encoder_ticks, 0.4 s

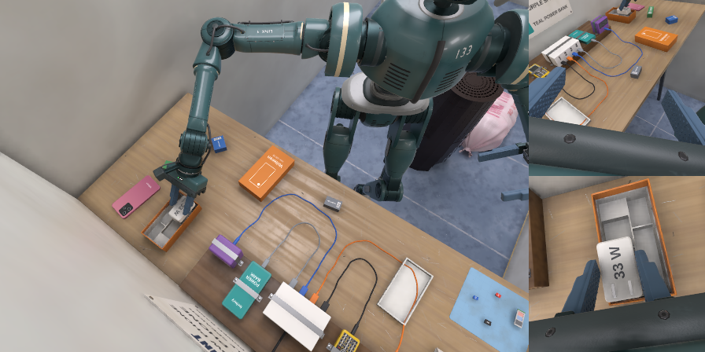R joints 20 92 -35 90 -112 43 40, 472 -620 82, 55 -28 -79, -47 -88 -2, 41. L joints 35 33 -1 122 -79 88 -44, 398 126 287, 15 -92 -37, -94 -2 -34, 110. Torso joints 422. Base. Camera 740 -307 891, -43 -9 -90, -12 99 -4
2280,3090,1652,3074,775,2535,2503,41,2448,2426,2035,3435,1145,3048,1546,110,422,0,0,2048

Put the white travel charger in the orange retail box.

2265,3072,1636,3059,753,2505,2514,35,2447,2426,2035,3435,1146,3048,1545,110,422,0,0,2048
